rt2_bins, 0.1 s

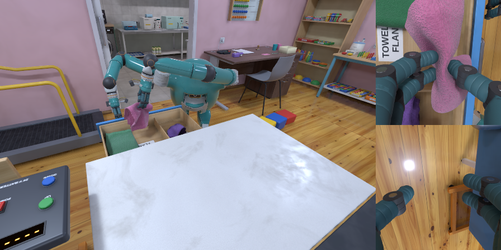R 379 -482 670, 30 17 -94, 82 46 34, 56, tips 0 -37 146, 12 36 147, -12 36 147. L 473 -304 835, 9 -29 -95, -88 -48 7, 9, tips 0 19 146, 12 -8 145, -12 -6 147. Base. Camera 1321 -60 1279, -83 1 -55, -1 100 3

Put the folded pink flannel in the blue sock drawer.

0 128 128 128 128 128 128 142 128 128 128 128 128 128 128 128 128 128 128 114 125 133 127 254 128 128 128 128 128 128 128 128 128 128 128 128
